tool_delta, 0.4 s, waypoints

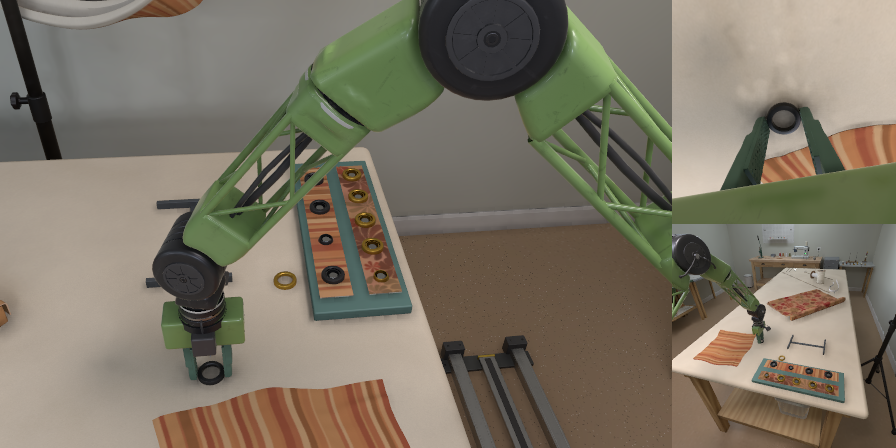R -162 780 602, 0 100 0, 99 0 14, 41. Base. Camera 784, 2 62 78, 100 -4 0

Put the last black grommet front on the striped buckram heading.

R509507469500500504492 B500500500
